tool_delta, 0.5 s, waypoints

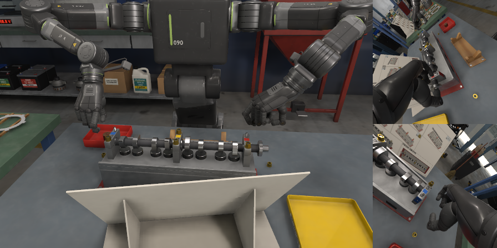R -275 419 708, -1 100 1, 0 1 -100, 23, tips 16 20 106, 16 74 108, 6 43 74, -10 40 66, -21 39 59. L 207 390 646, 1 100 0, 100 -1 -3, 24, tips 16 -20 107, 17 -74 108, 6 -43 74, -10 -41 66, -22 -40 59. Base. Camera 582, -1 50 86, 100 2 0

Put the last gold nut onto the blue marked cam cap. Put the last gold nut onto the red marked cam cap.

R482470534500500426501t500500501i500500500m500500499r500499500l500500500 L525524516501500407501t500500500i500500500m500500500r500500500l501500500 B500500500
